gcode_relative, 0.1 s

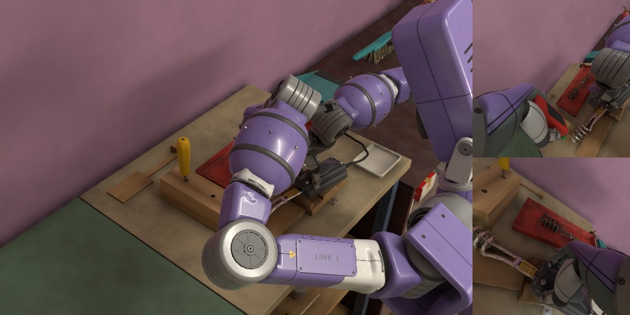R 465 -53 916, -26 -3 -97, 93 -27 -24, 53, tips 15 14 125, 24 82 125, 6 82 125, -10 43 55. L 455 134 1131, 4 -1 -100, -93 37 -4, 35, tips 14 -23 124, 22 -73 125, 5 -74 125, -13 -64 121. Base. Camera -154 909 1926, 51 -57 -64, -74 -68 2

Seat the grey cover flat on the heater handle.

T1 G91 G1 X-0.1 Y0.0 Z0.9 A0.4 B-1.2 C1.5 S38.3
T2 G91 G1 X0.0 Y0.0 Z0.0 A0.0 B0.0 C0.0 S19.5
